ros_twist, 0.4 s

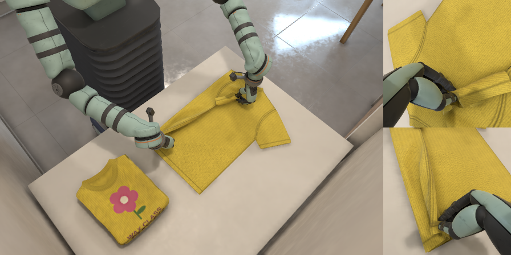R 454 -153 28, -57 0 -82, 67 57 -47, 0, tips 11 36 103, 17 45 105, 4 46 104. L 518 194 29, -57 1 -82, -82 8 57, 0, tips 14 -36 103, 19 -46 105, 3 -44 104. Base. Camera 861 -428 996, -33 36 -87, 69 73 4

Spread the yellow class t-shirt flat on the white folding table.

right_twist: {linear: {x: 0.004, y: -0.003, z: 0.006}, angular: {x: 0.00, y: 0.00, z: 0.02}}
right_gripper: {position: 0.015}
right_thumb: {thumb_x: -0.003, thumb_y: -0.053, thumb_z: 0.017}
right_index: {index_x: 0.004, index_y: 0.039, index_z: 0.011}
right_middle: {middle_x: -0.001, middle_y: 0.019, middle_z: 0.007}
left_twist: {linear: {x: 0.003, y: 0.000, z: 0.004}, angular: {x: -0.02, y: 0.00, z: 0.02}}
left_gripper: {position: 0.017}
left_thumb: {thumb_x: -0.004, thumb_y: 0.059, thumb_z: 0.018}
left_index: {index_x: 0.000, index_y: -0.040, index_z: 0.012}
left_middle: {middle_x: -0.002, middle_y: -0.028, middle_z: 0.007}
cmd_vel: {linear: {x: 0.000, y: 0.000}, angular: {z: 0.000}}
